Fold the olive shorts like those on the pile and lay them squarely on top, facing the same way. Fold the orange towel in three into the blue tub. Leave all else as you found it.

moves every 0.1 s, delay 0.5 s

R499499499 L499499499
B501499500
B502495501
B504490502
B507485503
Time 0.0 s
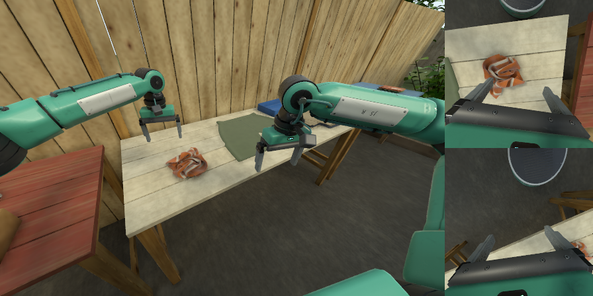C536 R540582334500600499403500476110e630541313 L442583377500600500403500476110e388540301 E486536

B509481504
B511476505
B513471506
B515467507
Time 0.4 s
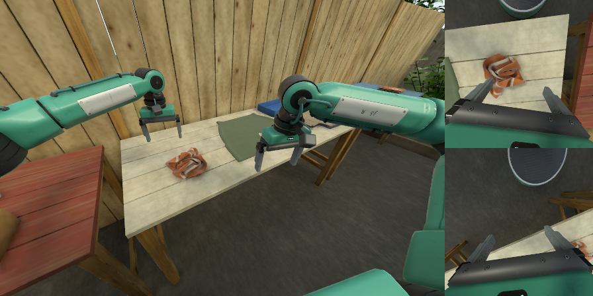C536 R540582334500600499403500476110e630541313 L442583377500600500403500476110e389540301 E486536

B517463508
B519459509
B521456510
B522452510
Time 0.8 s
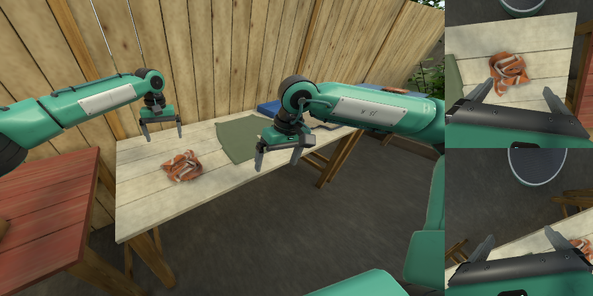C536 R540582334500600499403500476110e629541312 L442583377500600500403500476110e388540301 E486536

B524448511
B525446511
B526444512
B527441513
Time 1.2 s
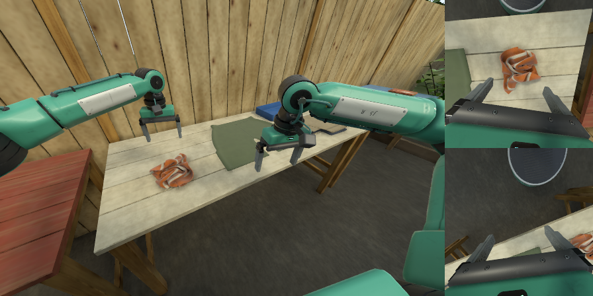C536 R540582334500600499403500476110e628541311 L442583377500600500403500476110e387540300 E486536

B528439513
B530436513
B530436514
B530436514
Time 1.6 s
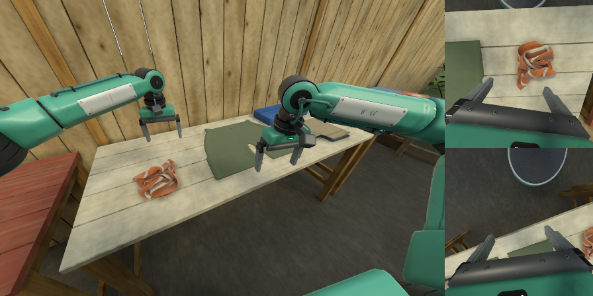C536 R540582334500600499403500476110e627541311 L442583377500600500403500476110e386540300 E486536

B530435514
B530434514
B530435514
B531435514
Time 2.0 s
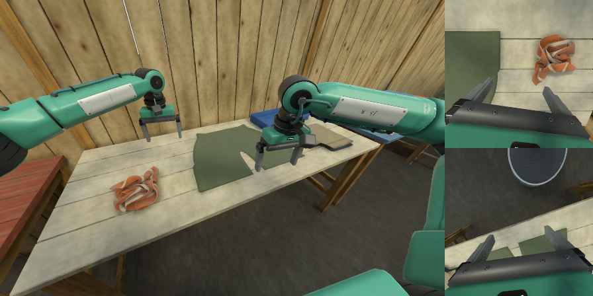C536 R539582334500600499403500476110e627541310 L442583377500600500403500476110e386540299 E486536

B531434514
B529437513
L500499498 B528439513
B528441513
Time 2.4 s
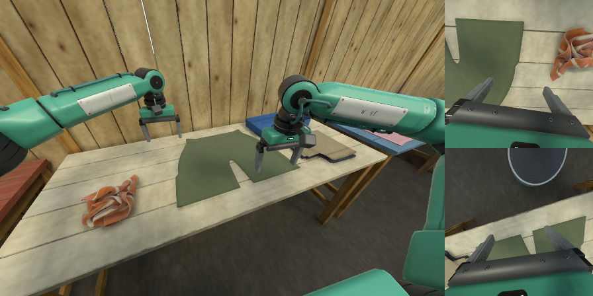C536 R539582334500600499403500476110e627541310 L442583377500600500403500476110e386540299 E486536

B527442512
B525446511
B524448511
B523451511
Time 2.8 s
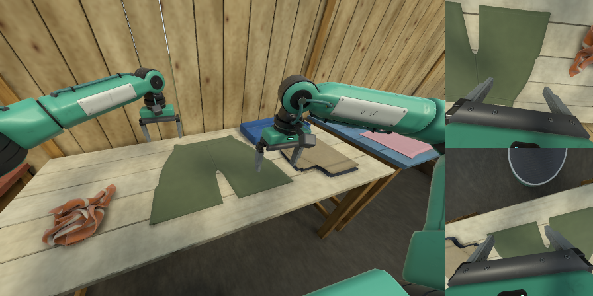C536 R539582334500600499403499476110e627541310 L442583377500600500403500476110e386540299 E486536

B521454510
B519458509
B517461508
B516465507
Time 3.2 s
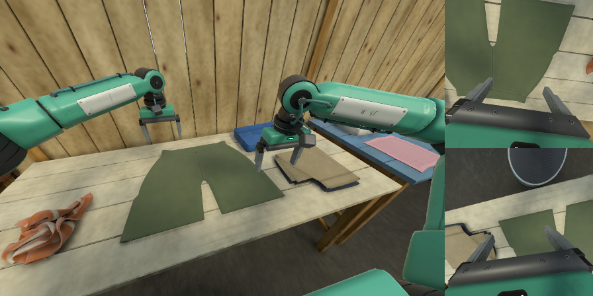C536 R539582334500600499403500476110e627541311 L442583376500600500403500476110e386540299 E486536

B514471506
B512475505
B509479505
B507484504
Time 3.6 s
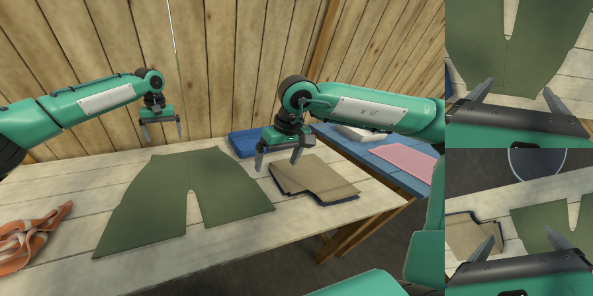C536 R539582334500600499403500476110e628541311 L442583376500600500403500476110e386540300 E486536

B505488503
B503493501
hold
hold
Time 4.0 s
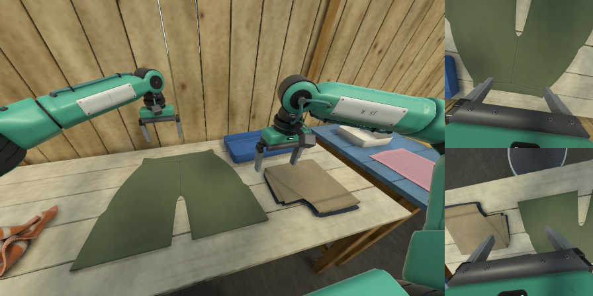C536 R539582334500600499403500476110e629541312 L441583376500600500403500476110e387540300 E486536

hold
E508512
E523537
E540565
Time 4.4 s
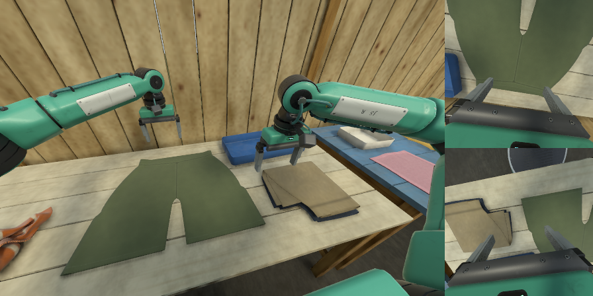C536 R539582334500600499403500476110e629541313 L442582376500600500403500476110e388540300 E486536

E549579
E545572
E529546
hold
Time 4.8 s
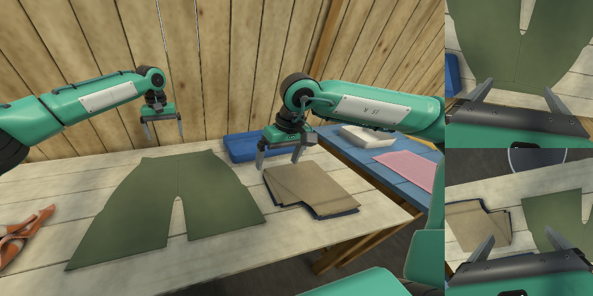C538 R541581333500600499403500477110e631540311 L444582378500600500402500478110e390540303 E487537

hold
hold
hold
hold
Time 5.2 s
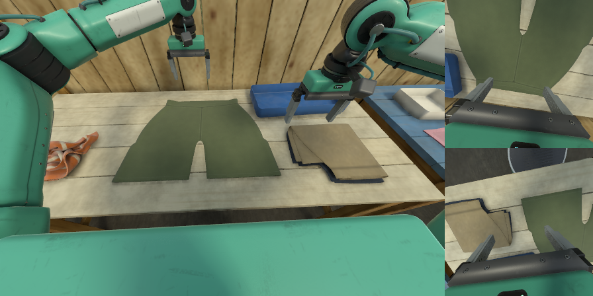C556 R561575327500600499400500497110e645534288 L474576389500600500400500497110e406533326 E498555

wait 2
R499495499e499496501 L499495499e502497501
R499488499e499489501 L499488499e502490501
R499481499e499483502 L499480498e502484501
R499475498e499480502 L499475498e503480501
R499474498e499479502 L499474499e503479501
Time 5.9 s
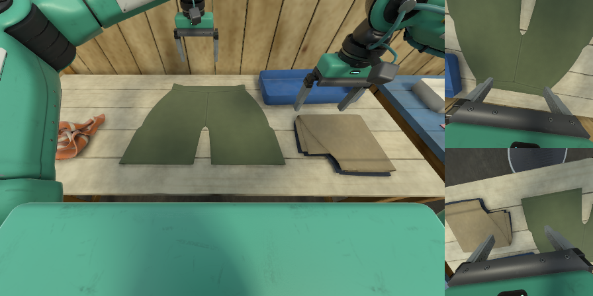C558 R564574325500600499400500500110e646533284 L479575390500600500400500500110e409532329 E500558

R499476499e499479502 L499476499e503479501
R499479500e499480502 L499480499e502481501
R499479499e499480501 L499480499e502481501
R499481499e499481501 L499481499e502483501
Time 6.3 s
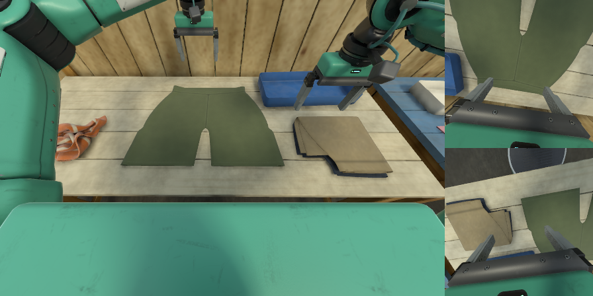C558 R564573325500600499400500500110e646533284 L479574390500600500400500500110e409532329 E500558

R499481499e499482501 L499481499e502483501
R499482499e499483502 L499482498e502484501
R499481499e499483502 L499481498e502484501
R499481499e499483502 L499482499e502484501
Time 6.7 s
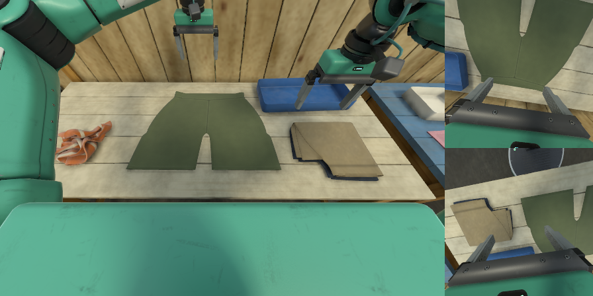C558 R563572325500600499400500500110e646532284 L479573390500600500400500500110e409532329 E500558

R499483499e500483501 L499484499e502484501
R499489498e500486501 L499489499e501487502
hold
hold
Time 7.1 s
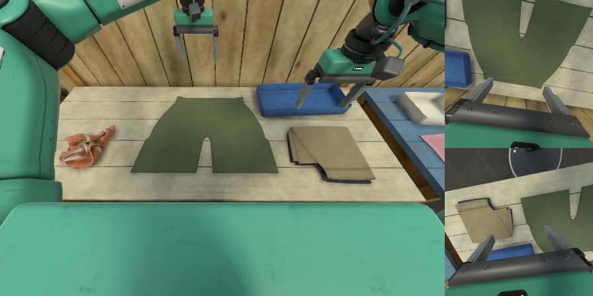C558 R563572325500600499400500500110e646532284 L479573390500600500400500500110e409531329 E500558

hold
hold
R499498499 L499498498
B502502500
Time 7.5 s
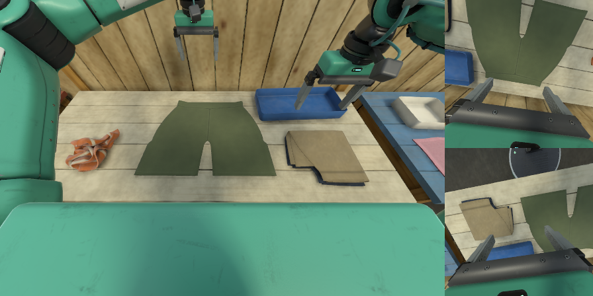C558 R564573325500600499400500500110e646533284 L479574390500600500400500500110e409532329 E500558

B510509501
B521520502
B529529502
B529530502
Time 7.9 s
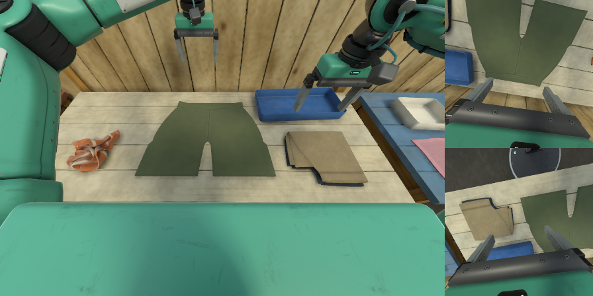C558 R564574325500600499400500500110e646533284 L479575390500600500400500500110e409533329 E500558

B523524502
B513512501
hold
R507499493
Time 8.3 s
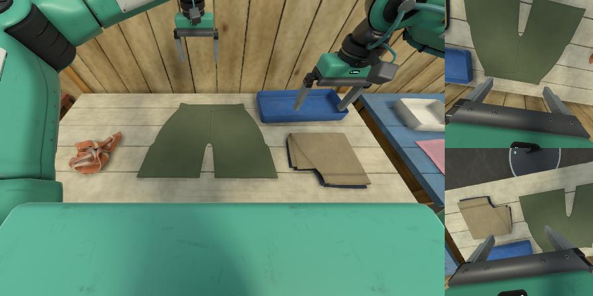C558 R563574326499600500400499500110e644533286 L478574391499600500400499500110e407533331 E500558

hold
hold
hold
hold
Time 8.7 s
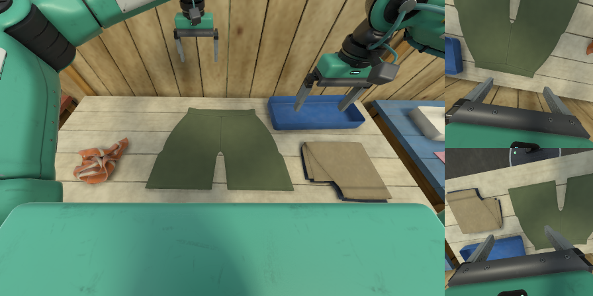C559 R564574324500600499400500500110e649533281 L479576389501600499400501500110e411532327 E500558

hold
hold
hold
R498501509 L499503490
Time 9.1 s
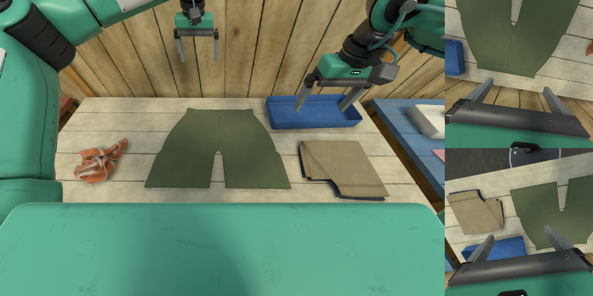C558 R563574325499600499400499500110e646533284 L479575390500600500400500500110e408533330 E500558

R497503519501500500495 L499506481500500500496
R497505523 L499507476
R498505524502500500495 L501507473500500500497
R498506526 L502509470
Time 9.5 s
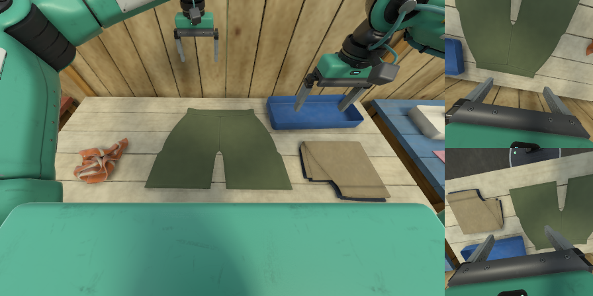C558 R564574325500600499400500500110e646533284 L479575390500600500400500500110e409532329 E500558

R497506527502500500497e490499514 L503510469500500500497e489504497
R496508530503500499500 L504511468e491502497
R496509531503501499496 L505511468499500499497e491503497
R496510531502501500500 L507512467
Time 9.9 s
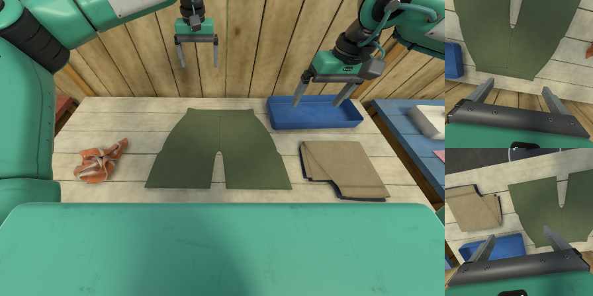C558 R563576332500600500400500500105e645534287 L479577383500600500400500500106e405534328 E500558

R496510532502500500496 L509514466500500500496
R496512532503500500500 L511515465
R495513531503500500496 L512514466500500500497
R495514531503500500500 L513515466
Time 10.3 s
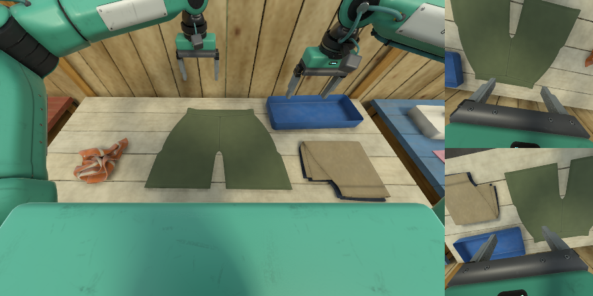C558 R562579345500600503400500499099e641534293 L481582370499600501400499500100e399535326 E500558

R494514531503500500495 L513517467499500500496e507505504
R493515530503500500500 L515518468e510505505
R494516528503500500496 L516517469500501499496e513507506
R494517526503500500500 L518518469e515509507
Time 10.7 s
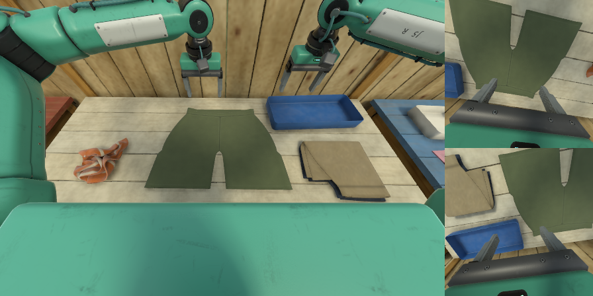C558 R561585360500600506400500500091e636536300 L485589355500600500400500500093e397537326 E500558

R493517524503500500495 L518518472500500500496e517509508
R493517522503500500500 L518520474e519509508
R493519521503500500496 L519520475500500500495
R492520519 L521520477
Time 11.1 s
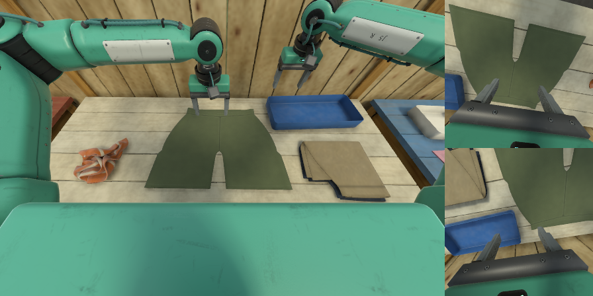C558 R558592374500600509400500500082e630539307 L491596341499600500400499500086e400539327 E500558

R492520518502501500496 L524520478500500499495
R490521518 L527521479
R490521517502500499496 L529521480500500500495
R490522517e482510512 L531522480
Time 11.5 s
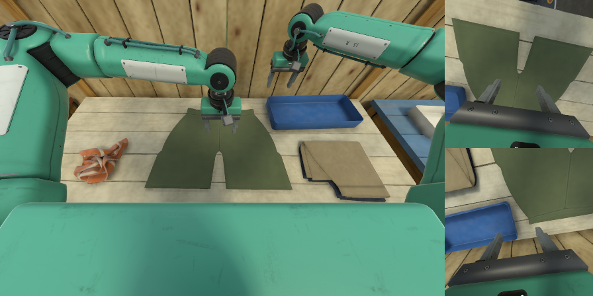C558 R556600386500599513400500500073e624542313 L499605329500600500400500500078e407542331 E500558

R491523515501500500496e482509511 L532521481500500499496
R490523513502500500500e483512510 L534520482500500499500e539515502
R489523512502500500496 L535521483500500500495e541513500
R490522511 L535520486
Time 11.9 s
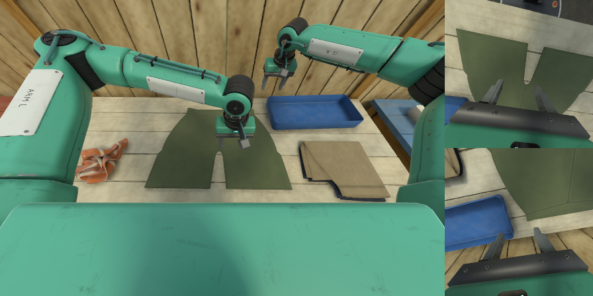C558 R552610394500599515400500501065e617547318 L510615319500600500400500500068e420547334 E500558

R490523510501500500497 L535520486500500499497
R490522509 L535518488500500499500
R489521508502500500497 L534518489500500499496
R490521506 L533518490
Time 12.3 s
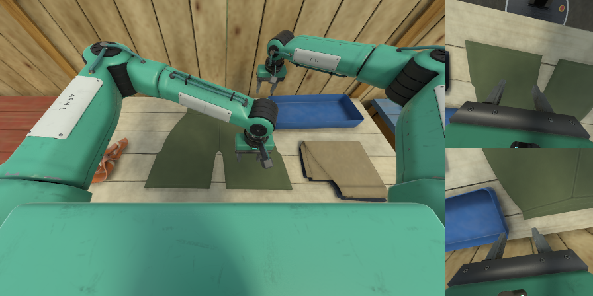C558 R548620402500599517400500501057e610551323 L525624311500600500400500500059e438553336 E500558

R490520505501500500497 L532517491e532511490
R492519504501500500500 L530516493
R492517503 L528514494501500500495
R493516501 L525513495
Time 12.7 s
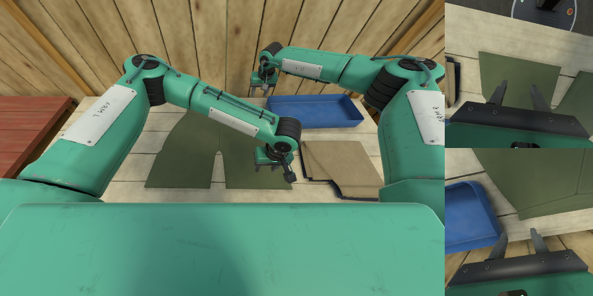C558 R543631407500598518400500501049e603557326 L541633305500600500400500500051e455560334 E500558

R493512501501500500500 L521510496
R495507500 L512506497
hold
hold
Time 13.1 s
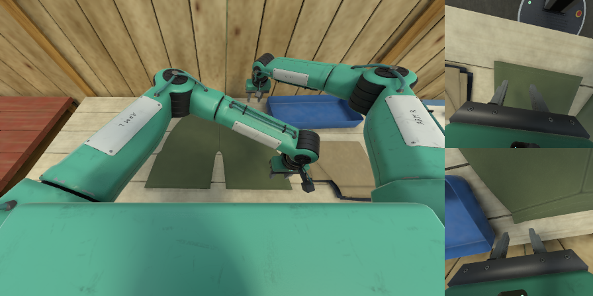C558 R539641410500598520400500501043e598563328 L556642302500600500400500500047e470566329 E500558

hold
hold
hold
R499498499
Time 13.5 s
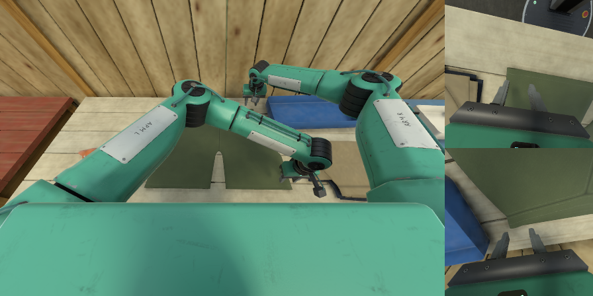C558 R537647410500598520400500500043e594566329 L565647300499600500400499500042e479570325 E500558

R498497498 L498498499
hold
hold
hold
R499506499 L498505499
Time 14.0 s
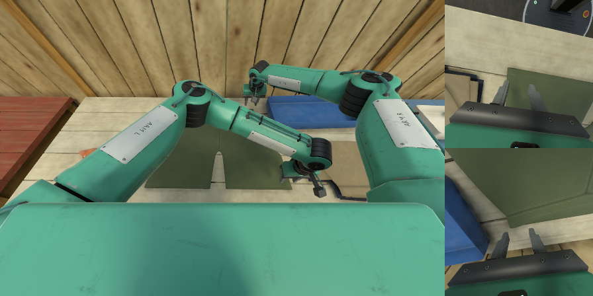C558 R537647411500598521400500500043e594566329 L565647301500600500400500500042e479570325 E500558

R498512498 L497511498
R497514498 L497514498500501499500
R497513498 L497514499
R497513497 L497513499e498516498
R497512498 L497512498e497521497
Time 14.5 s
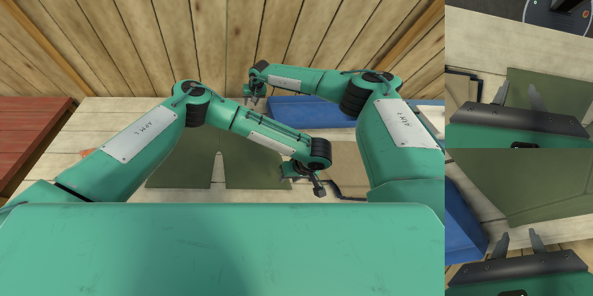C558 R537646410500598521400500501043e595566329 L565647301500600500400500500042e478570325 E500558

R498507499 L498507498e496515498
hold
hold
hold
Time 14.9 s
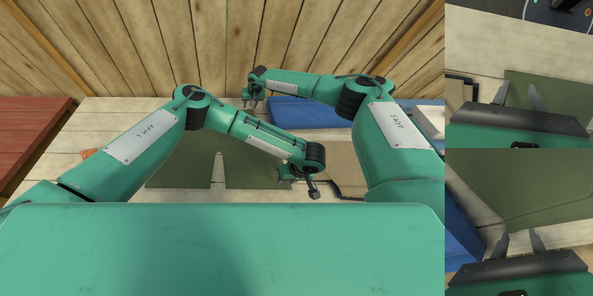C558 R536653410500598520400500501043e593569329 L564653300500600500400500501042e478573325 E500558

L499500499
R499501499 L499501499
R499502499 L499501499
R499502500 L499502499
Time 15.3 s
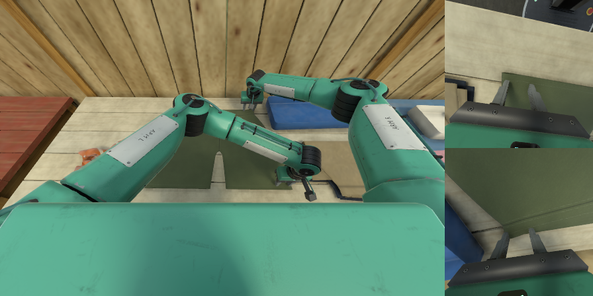C558 R536656410500598521400500500043e592571329 L563656300500600500400500501042e476579324 E500558

R499501500 L499502499
R499502499 L499502499
R500502499
R500502500 L499502499
R499501500 L500502500
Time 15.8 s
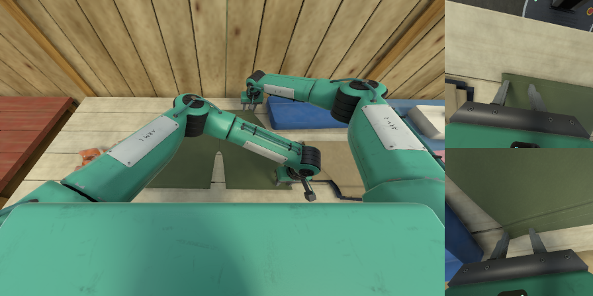C558 R536657410500598521400500501043e592572329 L563657300500600500400500501042e476579324 E500558

R498501500 L500502500
R499502500 L499501499
R499502499501500499497 L499502499
R499502499501500499508 L499502499
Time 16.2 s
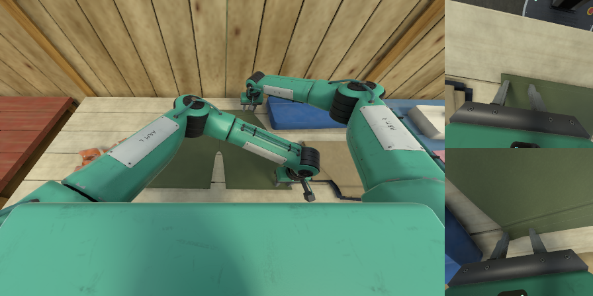C558 R536658410500598521400500500043e591573329 L563658300500600500400500501042e477580324 E500558

R499502499500500500500 L499502499
R500502499
L499502499
hold
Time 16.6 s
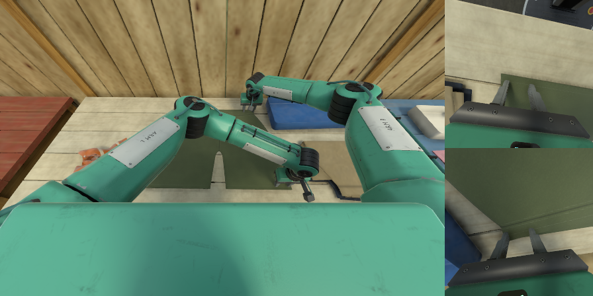C558 R536660411500598521400500501044e590574330 L563659300500600500400500501042e477581324 E500558

hold
R499502500500500500494 L498502499500500500494
R498502500 L497502499
R497502499500500499494 L496501499500500500494
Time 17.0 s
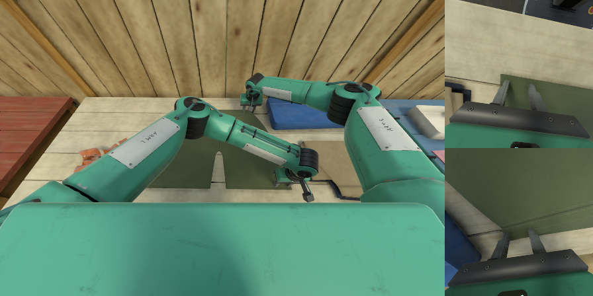C558 R536660411500598521400500500041e590574330 L564660300500600500400500501042e477581324 E500558

R496502499 L495502499
R496502499500500500494 L495502500499500500494
R496502499 L495501499
R496503499500500500494 L495502499500500500494
R495502499 L495502499
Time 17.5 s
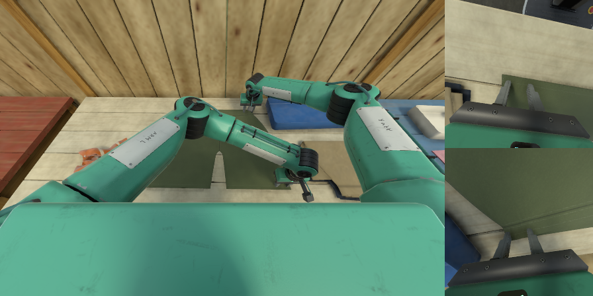C558 R535660411500598521400500500035e590574330 L563660300500600500400500501036e477581324 E500558

R496502499500500500493 L495502499500500500493
R495503499 L495502499
R495502499500500500496 L495502499500499500496
R495502499 L495501499
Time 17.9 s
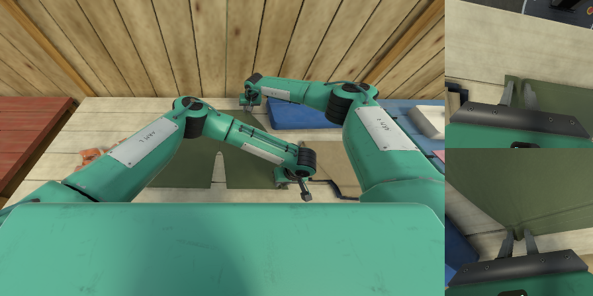C558 R534660411500598521400500500024e589574330 L562660301500600500400500501024e475581325 E500558

L496502499
hold
hold
hold
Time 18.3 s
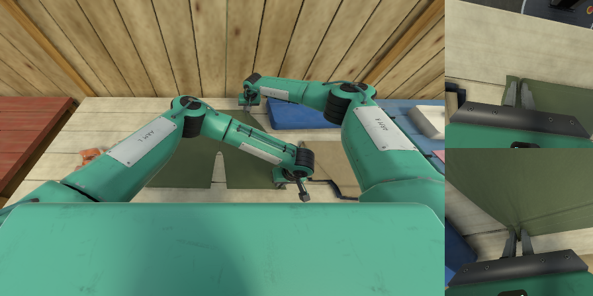C558 R533660411500598521400500500012e588574331 L560660301501600500400501501012e474581325 E500558

R498503499
hold
R498502499
hold
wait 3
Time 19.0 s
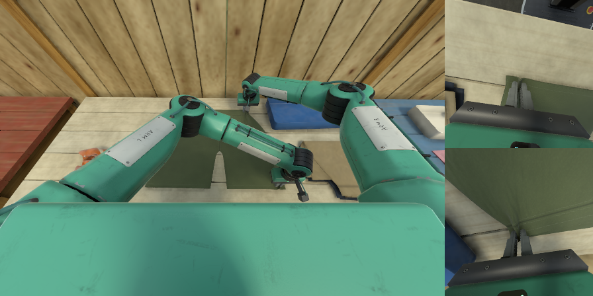C558 R532660411500598521400500500009e587574331 L559660301501600500400501500007e473581326 E500558

hold
hold
hold
hold
R499503499
hold
hold
R499502499
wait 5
R499503499
hold
hold
R499502499
hold
hold
hold
R499503499
hold
hold
R499502499
hold
hold
hold
R499503499
hold
hold
R499502499
hold
hold
hold
R499503499
hold
hold
R499502499
hold
hold
hold
R499503499
hold
hold
hold
R498499499501500500500 L496496499
R498496499 L494490499
R497494499501500500500 L493485499
R497491499502500499500 L491482498
R497488498 L490480498500500499500
R496488498502500499500 L489480499
R495488499502500499500 L488479499500500499500
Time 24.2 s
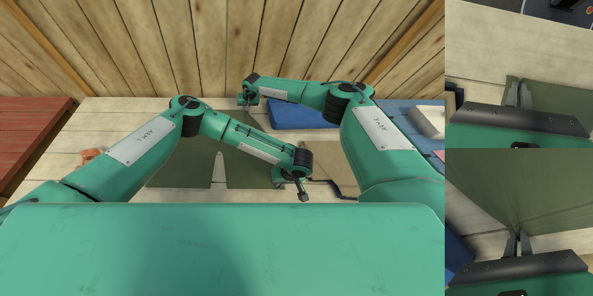C558 R531660411500598521400500500008e587574331 L559659300500600500400500500007e473581326 E500558

R495488499502500499500 L487478499500500498500
R494487500502500499500 L485477499e482486508
R493486500502500499500 L484476499499500499500e483486507
R492487499502500500500 L483475499e480487507
